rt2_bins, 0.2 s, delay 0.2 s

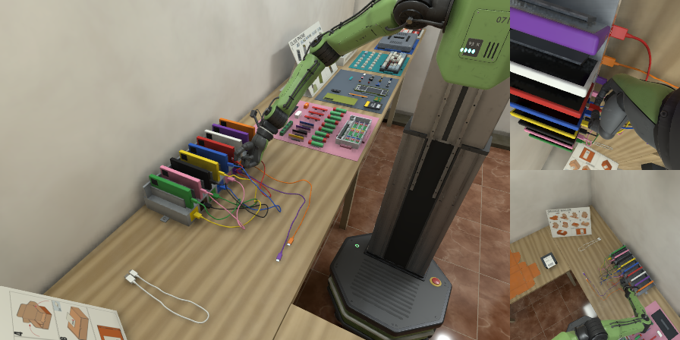R 356 -579 91, 97 -25 -5, -5 2 -100, 0, tips 18 36 105, 20 58 108, 7 44 63, -10 42 56. Base. Camera 1050 6 789, -63 -45 -63, -56 83 -2

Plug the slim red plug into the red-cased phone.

0 123 127 129 135 127 129 255 128 128 128 128 128 128 128 128 128 128 128 128 128 128 128
